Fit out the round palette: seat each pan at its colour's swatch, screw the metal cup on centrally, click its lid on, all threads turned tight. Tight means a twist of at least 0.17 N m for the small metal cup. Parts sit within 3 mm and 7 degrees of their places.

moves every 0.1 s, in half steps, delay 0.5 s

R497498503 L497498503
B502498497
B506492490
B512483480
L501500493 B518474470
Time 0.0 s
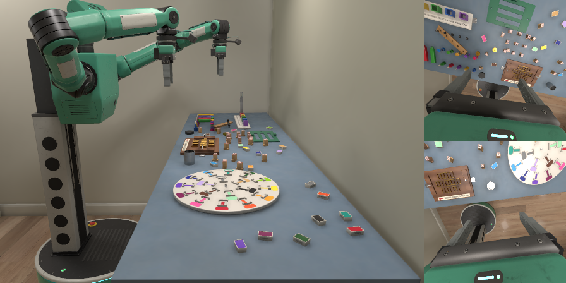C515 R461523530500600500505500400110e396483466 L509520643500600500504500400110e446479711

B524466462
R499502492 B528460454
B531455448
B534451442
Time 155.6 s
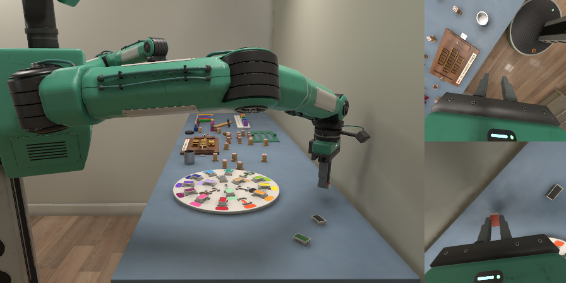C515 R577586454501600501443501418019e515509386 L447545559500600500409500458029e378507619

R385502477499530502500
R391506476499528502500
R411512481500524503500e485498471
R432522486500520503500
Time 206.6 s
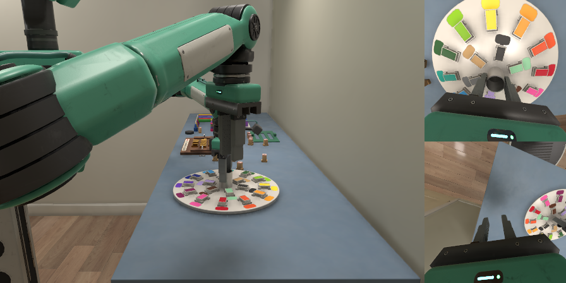C515 R508545384500600500453500588030e458515311 L509587469501600499459500409039e469522553

L497498500501536498500
L497498500501540498500
L497498500501566498500
L497498500501588498500e501500496
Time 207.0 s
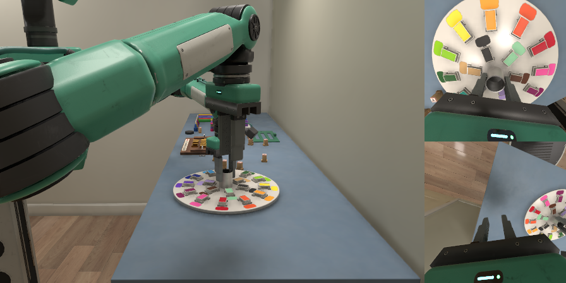C515 R508545384500600500453500588030e458514311 L510587469501600499420500440039e469522553

L497498500501574498500
L497498500501550498500
L497498500501538498500
L497498500501536498500e502494494
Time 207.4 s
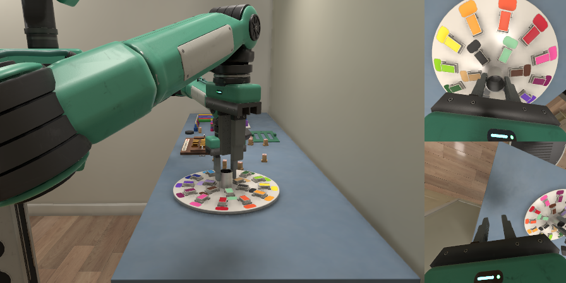C515 R508545384500600500453500588030e458515311 L510587469501600500405500468039e469521553

L496498499501536498500
L496498499500540497500
L497498500500566500500
L497498500501594498500e502496494
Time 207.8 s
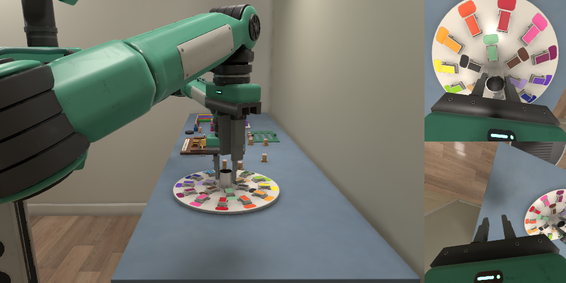C515 R508545384500600500453500588030e458514311 L510587469501600500402501518039e469521553

L497498500500604497500
L497498500500602500500
L497498500500578500500
L496498502498550499500e500498500
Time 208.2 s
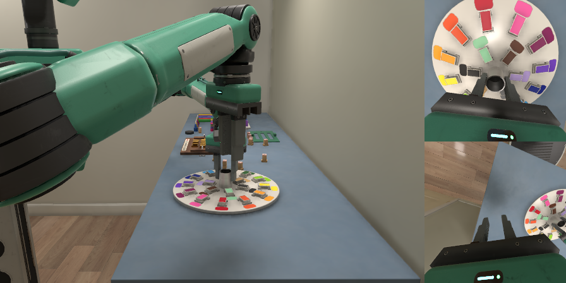C515 R508545384500600500453500588030e458515311 L510587469500600500413501549039e469521552

L496498502500538500500
L496498502500536500500
L496498502500534500500
L496498502500540500500
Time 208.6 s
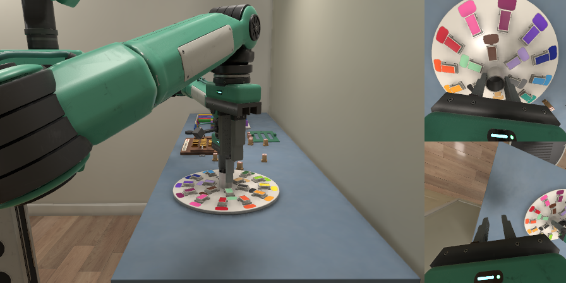C515 R508545384500600500453500588030e458515311 L510587469501600500475500597039e469521552

L496498502500566500500e500496500
L496498502500588500500
L496498502500574500500
L496498502500550500500
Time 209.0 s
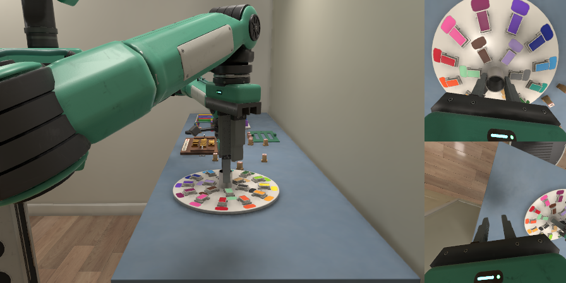C515 R508545384500600500453500588030e458515311 L510587469501600500503500600039e469521552

L496498502500538500500
L497498503500536500500
L497498503500534500500
L497498503500532500510e500496500
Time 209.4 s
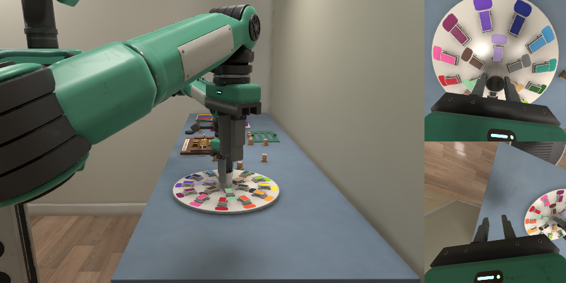C515 R508545384500600500453500588030e458515311 L510587468501600500550500587039e469520552

L497498503500520500509
hold
hold
hold
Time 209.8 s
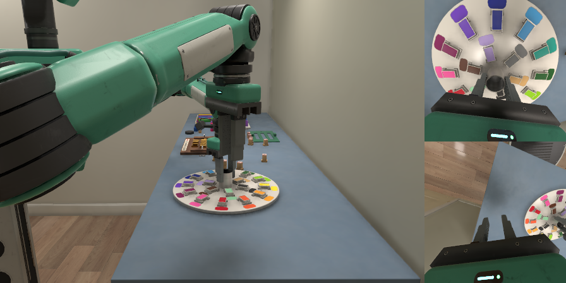C515 R508545384500600500453500588030e458515311 L510587468501600500576500565039e469521552

hold
hold
hold
L497498500500454500500
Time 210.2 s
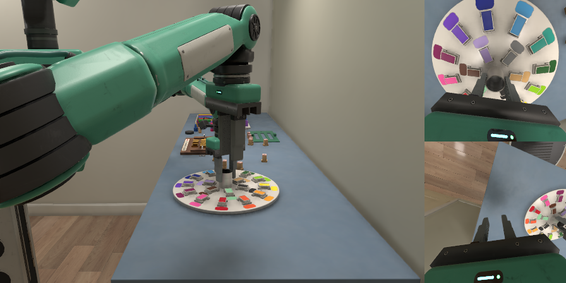C515 R508545384500600500453500588030e458515311 L510587468501600499581500558039e469520552

L497498500500408500500
L497498500500394500500e501502496
L499498502498392499500
L499500502500392497500e500496500
L496500502500392500500
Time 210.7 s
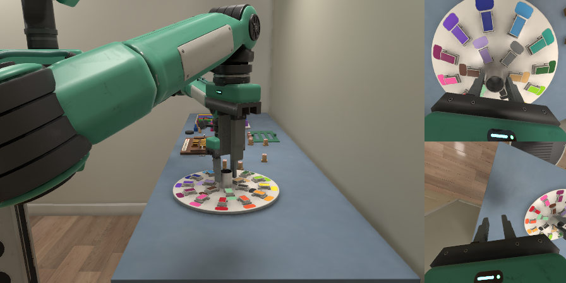C515 R508545384500600500453500588030e458515311 L510587469501600500578500562048e469521552

L497496500500394500500
L499498502500392500500e502500494
L499498502500392500500
L497498500500392500500
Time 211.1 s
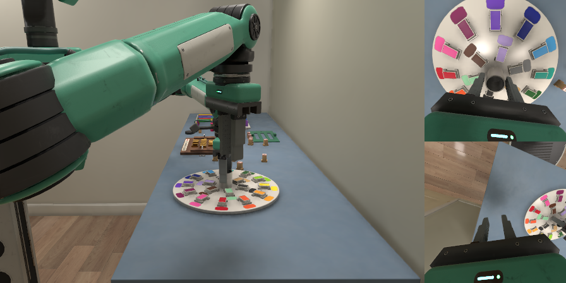C515 R508545384500600500453500588030e458514311 L510587469501600499519500598048e469521553

L497498500498392499500
L499498502498392499500e500498500
L497498503500392500500
L497498500500392500500
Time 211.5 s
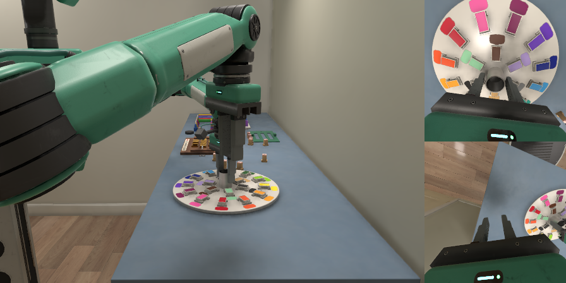C515 R508545384500600500453500588030e458515311 L510588469501600500440501580048e469521552

L497498500500394500500
L499498502498392499500e500500500
L497498500498392499500
L496498502499392502500
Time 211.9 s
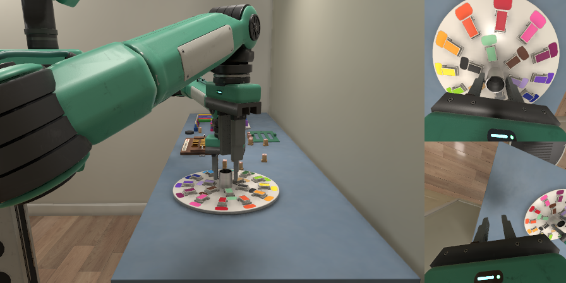C515 R508545384500600500453500588030e458515311 L510587469501600500401501510048e469521553

L497498500499392502500e501504496
L499498502498394499500
L497498500498394499500
L496500502500392500500e500504500
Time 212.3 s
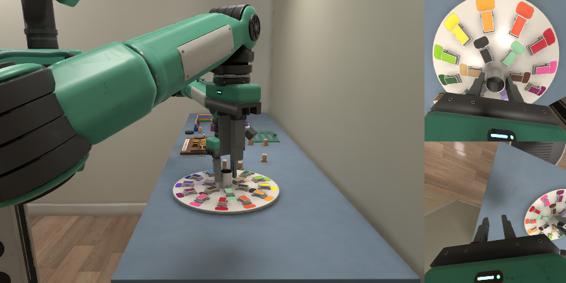C515 R508545384500600500453500588030e458515311 L510588469502600500433501426048e469521552

L499498502500392500500
L497498500500392500500e501502496
L497496500500392500500
L497498500498392499500e500500500
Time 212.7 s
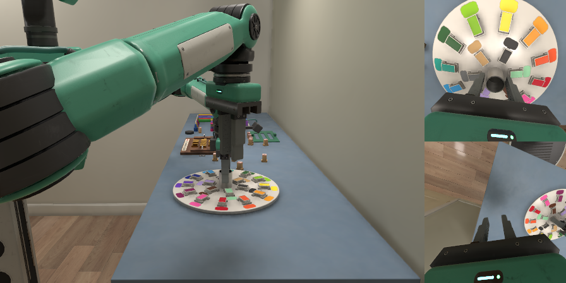C515 R508545384500600500453500588030e458514311 L510587469501600500499500400048e469522553

L499500502498392499500
L499498502500400500500
L497498500500438500500
L496498502
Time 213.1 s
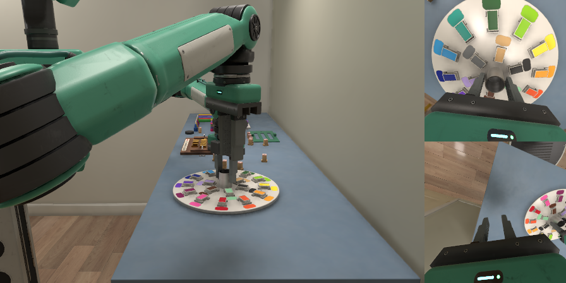C515 R508545384500600500453500588030e458515311 L510587469501600500573499431048e469522552

hold
L499498502500500500488
hold
hold
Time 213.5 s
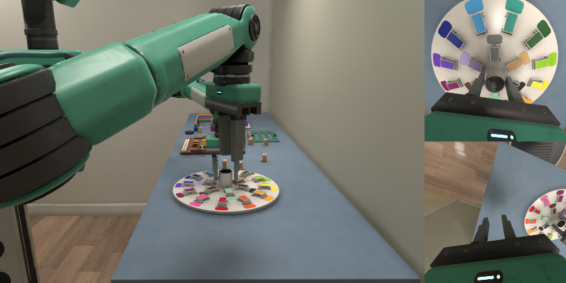C515 R508545384500600500453500588030e458515311 L510587469501600500600499505048e469523552

hold
L497498500500500500496
hold
hold
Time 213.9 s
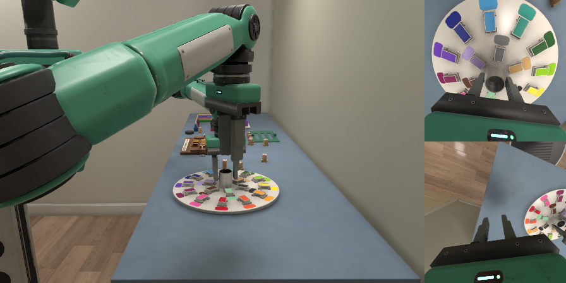C515 R508545384500600500453500588030e458515311 L510587469501600500599499515039e469523553

L499498502500546500500
L499498502500592500500e500494500
L499498502500608500500
L497498500500602500500
L497498500500576500500e501500496
L497498500500550500500
L497498500500538500500
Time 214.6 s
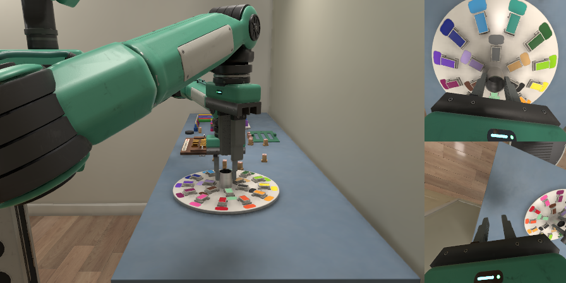C515 R508545384500600500453500588030e458515311 L510587469501600500599499490039e469523553

L499498502500536500500
L499498502500536500500
L499498502500540500500e502498494
L499498502500566500500
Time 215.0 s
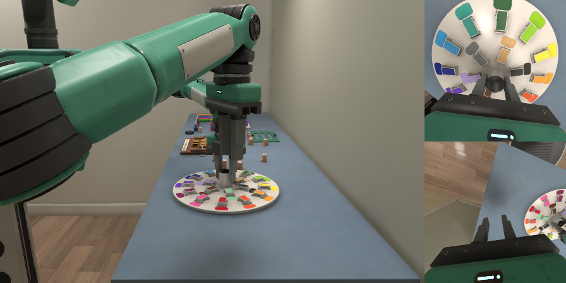C515 R508544384500600500453500588030e458515311 L510587469501600500572499431039e469523553

L499498502500592500500e502498494
L499498502501604498500
L499498502501608498500e502494494
L499498502501608498500
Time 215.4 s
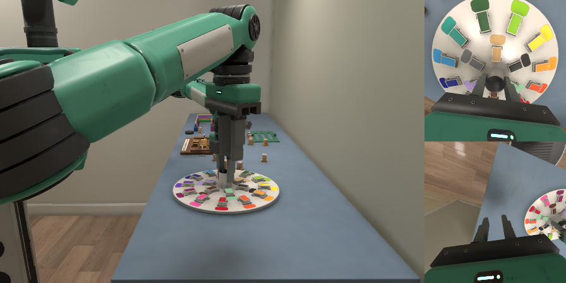C515 R508545384500600500453500588030e458514311 L510587469501600499550499413039e469523553

L499498502501602498500
L499498502501578498500
L499498502501550498500
L499498502501538498500e502492494
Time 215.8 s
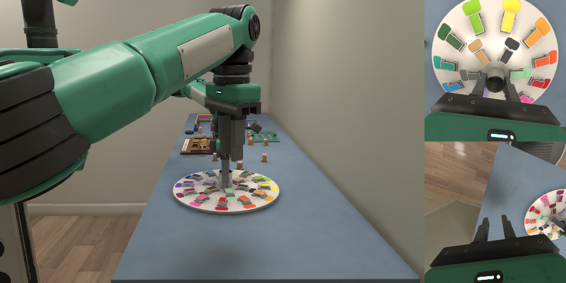C515 R508545384500600500453500588030e458515311 L510588469501600499482499402039e469522553

L499498502501536498500
L499498502501536498500
L499498502501540498500
L499498502501566498500
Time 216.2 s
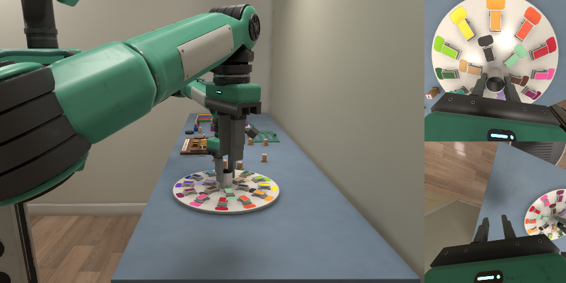C515 R508545384500600500453500588030e458515311 L510588468501600499425500434039e469522553

L499498502501588498500e501498496
L499498502501574498500
L499498502501550498500
L499498502501538498500
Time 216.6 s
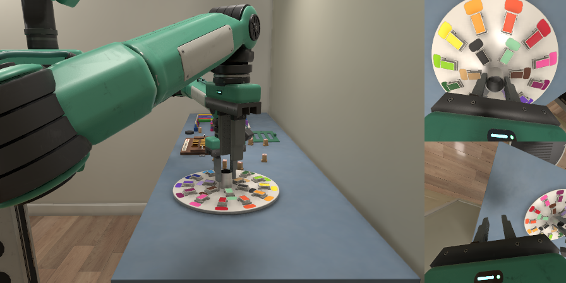C515 R508545384500600500453500588030e458515311 L510588468501600499409500458039e469521552

L499498502501536498500
L499498502501536498500
L499498502501540498500e500492500
L499498502501564498500
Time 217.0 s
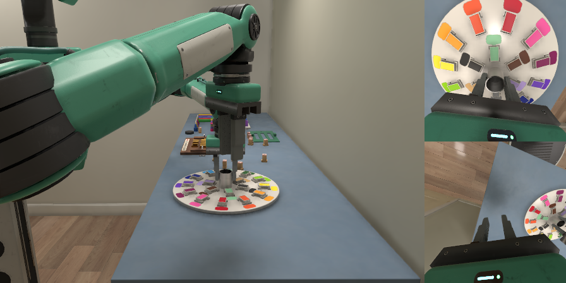C515 R508545384500600500453500588030e458514311 L510588468500600499401500511039e469521552

L499498502501588498500
L499498502500574497500
L499498502500550497500e500494500
L499498502501538498500
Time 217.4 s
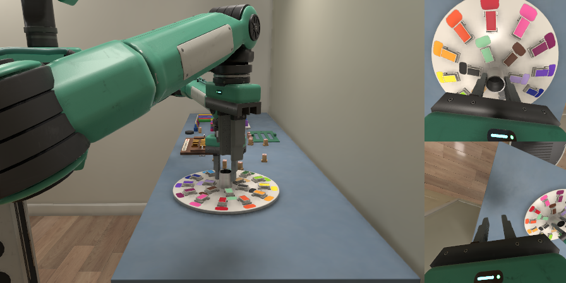C515 R508545384500600500453500588030e458515311 L510588469500600499410501543039e469521552

L499498502500536497500
L497498500500490500500
hold
hold
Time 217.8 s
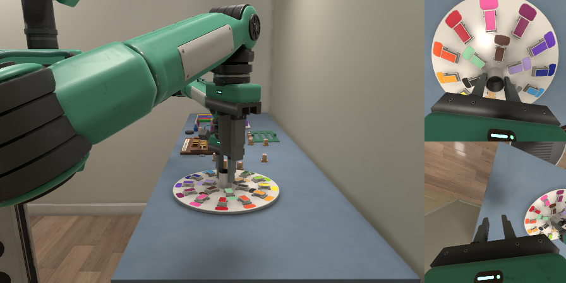C515 R508545384500600500453500588030e458515311 L509588469500600500444501583039e469521552

hold
L499498502500500500500
L499498502500506500500
L497500500500522500500
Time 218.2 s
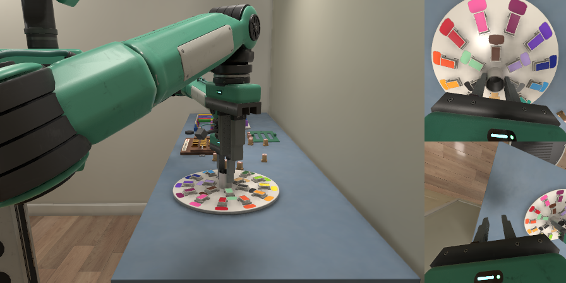C515 R508545384500600500453500588030e458515311 L510588469500600500447500585039e469521552

L497500500500538500500
L497500500500540500500e501500496
L497502500500538500500
L497502500500534500500
L497502500500526500500
